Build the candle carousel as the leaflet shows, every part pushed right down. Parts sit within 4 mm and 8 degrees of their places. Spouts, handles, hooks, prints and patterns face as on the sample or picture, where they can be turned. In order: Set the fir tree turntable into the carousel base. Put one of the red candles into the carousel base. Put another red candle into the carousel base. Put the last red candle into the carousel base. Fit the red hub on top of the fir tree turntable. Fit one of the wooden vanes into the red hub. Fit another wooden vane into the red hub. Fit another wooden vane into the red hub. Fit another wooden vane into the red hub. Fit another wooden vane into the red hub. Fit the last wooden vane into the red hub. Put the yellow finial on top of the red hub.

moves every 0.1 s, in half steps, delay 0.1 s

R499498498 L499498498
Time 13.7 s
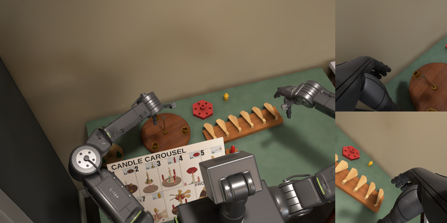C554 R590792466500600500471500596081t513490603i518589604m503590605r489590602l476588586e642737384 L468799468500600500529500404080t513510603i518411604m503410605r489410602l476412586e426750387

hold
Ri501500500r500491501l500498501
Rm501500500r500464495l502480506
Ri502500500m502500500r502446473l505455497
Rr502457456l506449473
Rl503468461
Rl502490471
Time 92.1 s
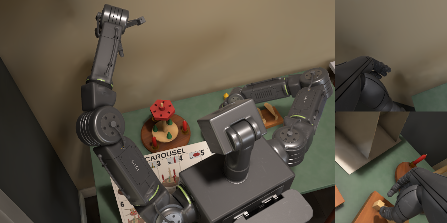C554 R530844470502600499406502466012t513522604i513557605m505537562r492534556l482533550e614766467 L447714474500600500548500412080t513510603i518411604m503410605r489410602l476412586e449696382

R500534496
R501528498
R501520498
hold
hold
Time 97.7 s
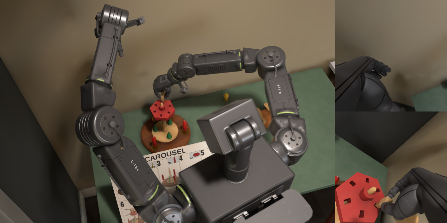C554 R478802490498600505400497506001t513529604i514547606m505538553r492536547l482535543e575747476 L447714474500600500548500412080t513510603i518411604m503410605r489410602l476412586e449696382

R502510496
hold
hold
R501502498
hold
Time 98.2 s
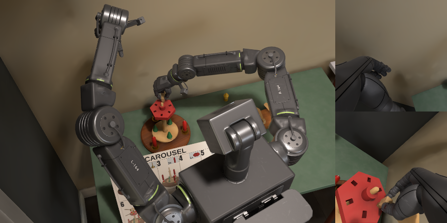C554 R478804490497600505400497506001t512529604i514547606m505538553r492536547l482535543e575748477 L447714474500600500548500412080t513510603i518411604m503410605r489410602l476412586e449696382

hold
hold
R503504499501500503500t504526488i505474486
R504508502501500507500t505532483i507469480
R504514502i507468480
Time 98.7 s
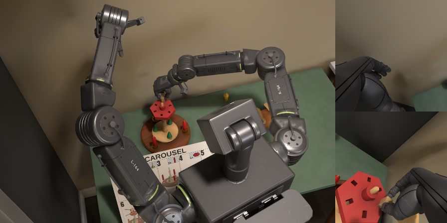C554 R478804490497600506400497506001t513529604i514547606m505538553r492536547l482535543e575748477 L447714474500600500548500412080t513510603i518411604m503410605r489410602l476412586e449696382

R502518501t505533483
R501520498501500503500
R501522498
hold
hold
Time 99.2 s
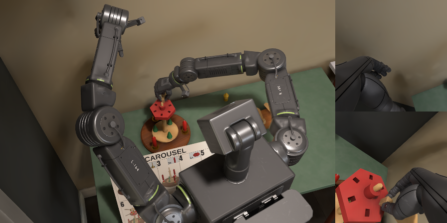C554 R478807490494600506400494506000t513529604i513547605m505538553r492536547l482535543e576751477 L447714474500600500548500412080t513510603i518411604m503410605r489410602l476412586e449696382

hold
hold
R501504498t505530484i506470482
R501500498t505527487i506473485l500501499
R500500500500494500500t504524489i505475487
R498500499500488500500t504522491i504477489
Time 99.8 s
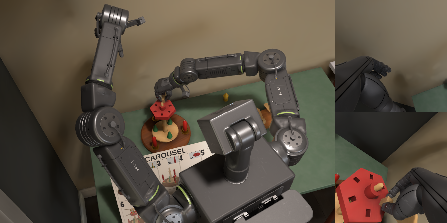C554 R478807490494600506400494506001t513529604i514547605m505538553r492536547l482535543e576751477 L447714474500600500548500412080t513510603i518411604m503410605r489410602l476412586e449696382

R494500499500476500500t503521492i504478490
R490500497500466500500t503520492i504479490
R486500497500452500500t503519492
R484500496500444500500t503519493i504480491
R482502495500438500500i504480491
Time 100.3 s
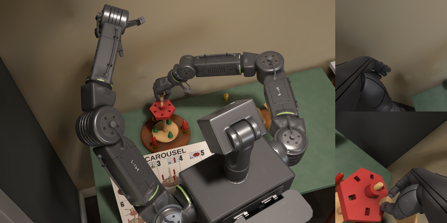C554 R476807491494600505401494486001t513529604i513548606m505538553r492536547l481536542e573756477 L447714474500600500548500412080t513510603i518411604m503410605r489410602l476412586e449696382

R481502492499436502500t502518493e442534493
R481500489499434502500i504481492e438528489
R482500488499434502500e430522487
R484502487499438502500e428516486
R486500488499446502500e433512484
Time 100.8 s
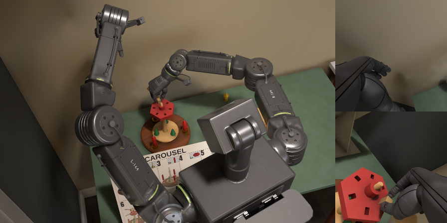C554 R473807489492600501416494447001t514529604i513548606m505538553r492536547l481536542e561761475 L447714474500600500548500412080t513510603i518411604m503410605r489410602l476412586e449695382

R490500490500458500500
R493502492500470500500t501513495i503486494
R497500494t500505499i501495499
Rt500499500i500501500
Rt500499500i499501500
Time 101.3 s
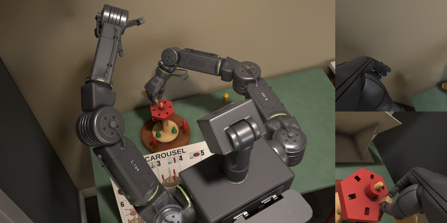C554 R471807488492600499431494428002t513528604i514549606m505538553r492536547l481536542e554761473 L447714474500600500548500412080t513510603i518411604m503410605r489410602l476412586e449696382

Rt500498500i499502500
Rt500498500i499502500
Rt500496500i499504500
Rt500497500
Rt500499500i500503499m500501503r500499504l500499501
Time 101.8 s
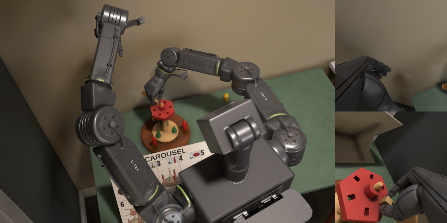C554 R471807488492600499431494428009t513524604i513553606m505538553r492536547l481536542e554762473 L447714474500600500548500412080t513510603i518411604m503410605r489410602l476412586e449696382

Rt500501500m500499506r500499503l500499503
Rm500497505r500498506l501498506
Rm500499505l501499503
Rm500501503r500499504l500500502
Rm500501503l500500501
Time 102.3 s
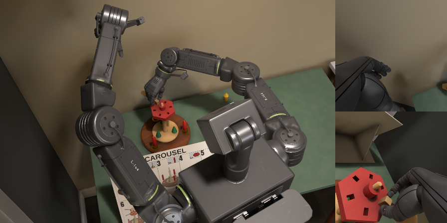C554 R471807488492600499431494428008t513524604i513554605m506537560r492534554l482534547e554761473 L447714474500600500548500412080t513510603i518411604m503410605r489410602l476412586e449696382

hold
Rl501499503
hold
Rl500500501
hold
hold
R504498497
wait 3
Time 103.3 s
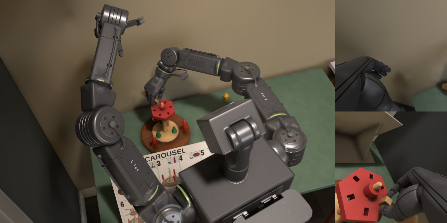C554 R471807488492600499431494428009t513524604i513554605m506537562r492534555l482533550e555761473 L447714474500600500548500412080t513510603i518411604m503410605r489410602l476412586e449696382

R502486496
R502472496m500500501
R502448496
R509432496500502500500t500497500i500502500
R542428491501510498500
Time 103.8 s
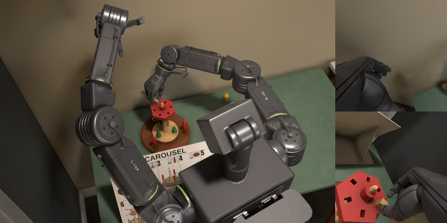C554 R471801488492600499431494428009t513524604i513555605m506537562r492534555l482533550e555759474 L447714474500600500548500412080t513510603i518411604m503410605r489410602l476412586e449696382

R578438483500520496500e599464520
R614478478501526494500e643482522
R638522473499528493500e658498511
R646564471498528495500e660520499
R646586471497526494500e654526486
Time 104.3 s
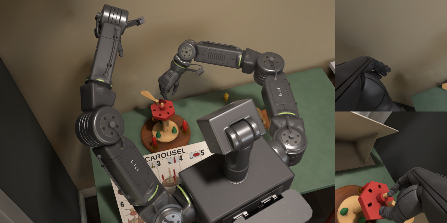C554 R491798485495600502420497440012t513522604i513556605m506537563r492534555l482533550e580755477 L447714474500600500548500412080t513510603i518411604m503410605r489410602l476412586e449696382

R643598471497524494500
R642602470497524494500
R642604470497522494500
R640604469497522494500
R636606472498520495500
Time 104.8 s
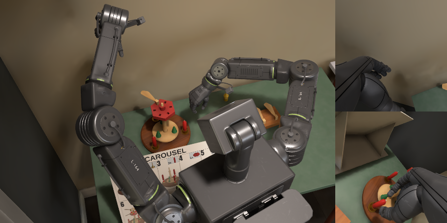C554 R519818480499600500412499453012t513522604i513556605m506537563r492534555l482533550e608762470 L447714474500600500548500412080t513510603i518411604m503410605r489410602l476412586e449696382

R631608474498520495500
R618604476498518495500
R598598479497514496500
R570580484499510497500
R542560489499506497500
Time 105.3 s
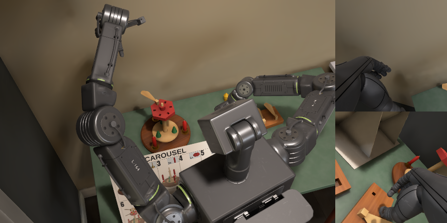C554 R541838476501600499407500464012t513522604i513556605m506537563r492534555l482533550e624766460 L447714474500600500548500412080t513510603i518411604m503410605r489410602l476412586e449696382

R522536494
hold
hold
hold
hold
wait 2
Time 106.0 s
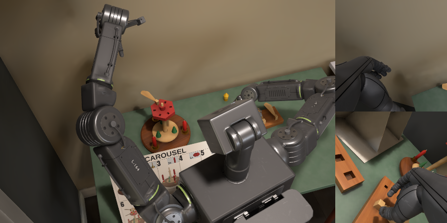C554 R544842475502600499406501465012t513522604i513556605m506537563r492534555l482533550e625767459 L447714474500600500548500412080t513510603i518411604m503410605r489410602l476412586e449696382

hold
R496498498e494494506
hold
hold
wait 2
R499498497
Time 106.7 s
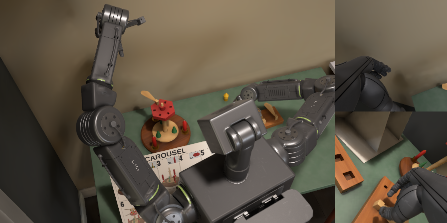C554 R544842475502600499406501465012t513522604i513556605m506537563r492534555l482533550e625766459 L447714474500600500548500412080t513510603i518411604m503410605r489410602l476412586e449696382

hold
R497506496
R497520496502502501500
R497532496
R497540496
R497536496
hold
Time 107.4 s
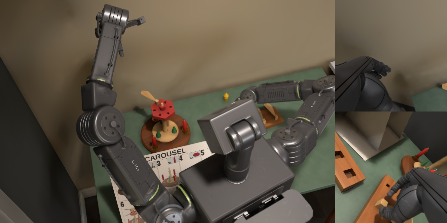C554 R543847475501600499406501466012t513522604i513556605m506537563r492534555l482533550e623768460 L447714474500600500548500412080t513510603i518411604m503410605r489410602l476412586e449696382

R499510497
hold
Rt500505500i500496500
hold
Rt499505500i500496500
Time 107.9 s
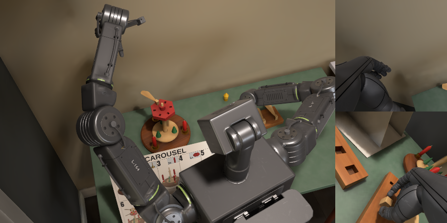C554 R543850475501600499406501466009t513524604i513555605m506537563r492534555l482533550e623769460 L447714474500600500548500412080t513510603i518411604m503410605r489410602l476412586e449696382

Rt499504500i500496500
Rt499504500i500496500
Rt500504500i500495500
Rt500501500i500499500
Rt501505498i501495498m500500499
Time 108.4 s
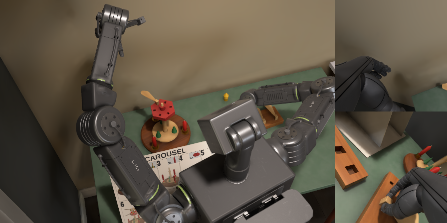C554 R543850475501600499406501466003t512528605i513550606m506537563r492534555l482533550e623769460 L447714474500600500548500412080t513510603i518411604m503410605r489410602l476412586e449696382

Rt501508497i501493497m500500497r500500498l500500498
hold
R499492497t501508498i501492498m500500497r500500497l501500498
R499480497m500500497l501500498
R499470497r500500498
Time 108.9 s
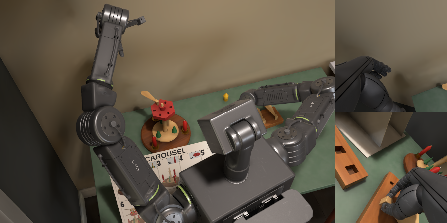C554 R543849475501600499406501466002t513529604i513549605m506537559r492534552l482533547e623769460 L447714474500600500548500412080t513510603i518411604m503410605r489410602l476412586e449696382

R499464497
R499468497m500500497r500500498l500500498
hold
R499488497
hold
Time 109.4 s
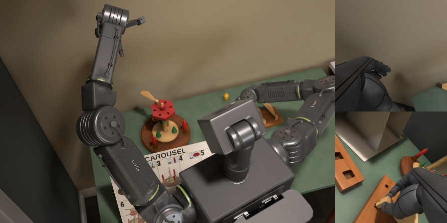C554 R543844475501600499406501466002t513529604i513549605m506537555r492533550l482533545e624767459 L447714474500600500548500412080t513510603i518411604m503410605r489410602l476412586e449696382

Rm500500499r499501499l500501499
hold
hold
R496486498500506500500t501513496i502488496r500501499
R489472499500512500500t502518494i503483493
R469448503500528500500t502518493m500500499r500501499l500501499
